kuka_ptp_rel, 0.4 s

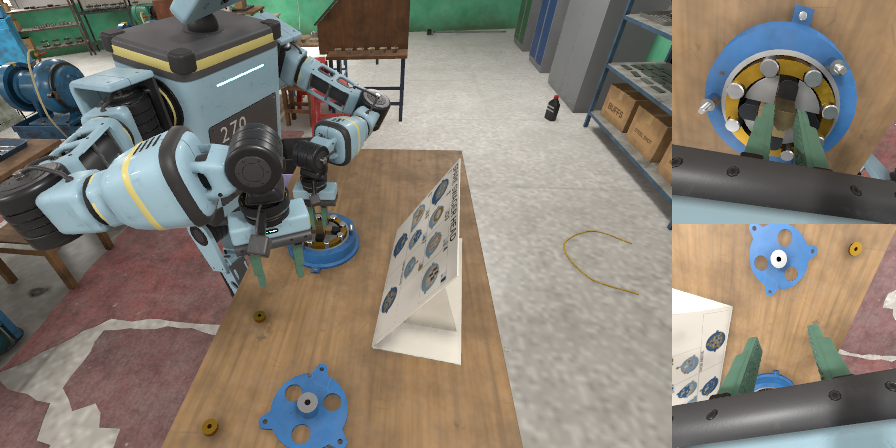R joints 100 60 -81 95 -88 100 79, 462 -378 315, 0 0 -100, -70 -71 0, 50. L joints 72 13 -92 111 63 -92 29, 287 -8 99, 1 1 -100, -94 -35 -1, 21. Torso joints 515. Base. Camera 773 -692 745, -42 67 -62, 87 49 -6

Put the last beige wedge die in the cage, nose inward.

L: PTP_REL {A1 -0.86, A2 -0.01, A3 -0.81, A4 -0.91, A5 -1.15, A6 0.97, A7 -0.47}
L: GRIP(1.1)
